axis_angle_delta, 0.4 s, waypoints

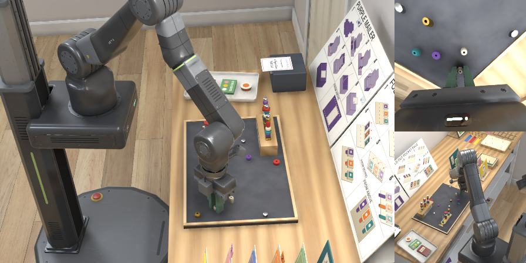R 465 -371 26, 0 0 -100, 77 -64 0, 15. Camera 597 -1517 1244, -11 76 -64, 99 9 -6

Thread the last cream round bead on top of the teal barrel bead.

position: 0.0 0.1 0.7; rotation: -0.82 -0.57 -0.02 0.1; gripper: 0.0
